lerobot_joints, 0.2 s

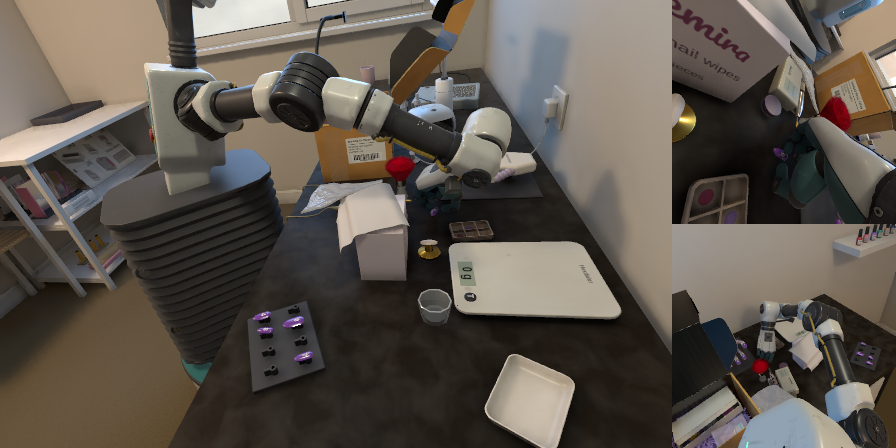R joints -39 114 53 -12 89 13, 448 -538 756, 25 8 -97, -42 91 -3, 6, tips 17 31 107, 18 62 108, 6 43 74, -10 40 66, -21 39 60. Torso joints 137. Base. Camera -5 -1057 1195, 31 78 -55, 87 -46 -16
{"j1.pos": -38.8, "j2.pos": 114.3, "j3.pos": 52.5, "j4.pos": -11.9, "j5.pos": 88.5, "j6.pos": 13.0, "grip.pos": 7, "thumb_x.pos": 17.3, "thumb_y.pos": 31.4, "thumb_z.pos": 106.6, "index_x.pos": 17.8, "index_y.pos": 62.2, "index_z.pos": 107.7, "middle_x.pos": 6.4, "middle_y.pos": 43.2, "middle_z.pos": 74.3, "ring_x.pos": -9.5, "ring_y.pos": 40.0, "ring_z.pos": 65.7, "little_x.pos": -21.1, "little_y.pos": 39.0, "little_z.pos": 59.7, "t1.pos": 137.0, "forward.pos": 0.0, "left.pos": 0.0, "turn_left.pos": 0.0}

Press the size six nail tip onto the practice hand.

{"j1.pos": -38.5, "j2.pos": 114.3, "j3.pos": 52.5, "j4.pos": -12.0, "j5.pos": 88.7, "j6.pos": 13.1, "grip.pos": 6, "thumb_x.pos": 17.3, "thumb_y.pos": 31.4, "thumb_z.pos": 106.6, "index_x.pos": 17.7, "index_y.pos": 61.9, "index_z.pos": 107.7, "middle_x.pos": 6.3, "middle_y.pos": 43.2, "middle_z.pos": 74.4, "ring_x.pos": -9.6, "ring_y.pos": 39.9, "ring_z.pos": 65.7, "little_x.pos": -20.9, "little_y.pos": 39.0, "little_z.pos": 59.8, "t1.pos": 137.0, "forward.pos": -0.1, "left.pos": -0.1, "turn_left.pos": 0.0}
